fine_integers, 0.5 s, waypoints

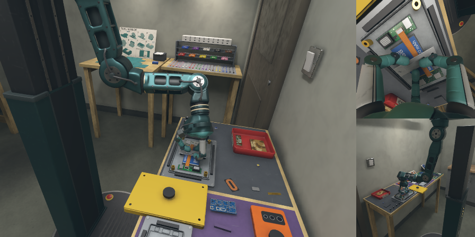R 421 -5 866, -7 -2 -100, -48 88 2, 24, tips 0 -23 136, 15 8 134, -18 10 136. Base. Camera 456 -562 1305, -15 87 -48, 98 20 6
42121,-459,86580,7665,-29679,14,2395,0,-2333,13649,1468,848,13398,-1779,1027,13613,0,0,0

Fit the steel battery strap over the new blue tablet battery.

42121,-459,85980,7703,-29662,44,888,0,-1932,13433,1451,811,13363,-1395,794,13387,-2,0,-3
